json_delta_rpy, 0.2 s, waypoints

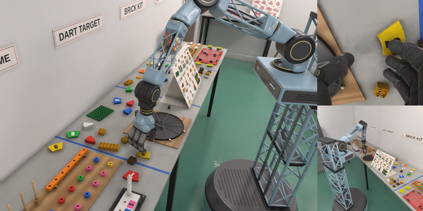R 732 239 34, 0 -5 -100, 64 77 -3, 57, tips 0 -41 176, 30 39 178, 0 39 178, -30 38 178. Base. Camera 706 1174 826, -2 -85 -53, -100 -1 6

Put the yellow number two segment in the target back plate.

{"arm": {"position": {"x": 0.1, "y": 0.0, "z": -1.8}, "grip": 0.38, "thumb": {"thumb_x": 0.0, "thumb_y": 0.3, "thumb_z": 0.3}, "index": {"index_x": 0.0, "index_y": -0.1, "index_z": 0.8}, "middle": {"middle_x": 0.0, "middle_y": 0.5, "middle_z": 0.0}, "ring": {"ring_x": 0.0, "ring_y": 0.3, "ring_z": 0.1}}}
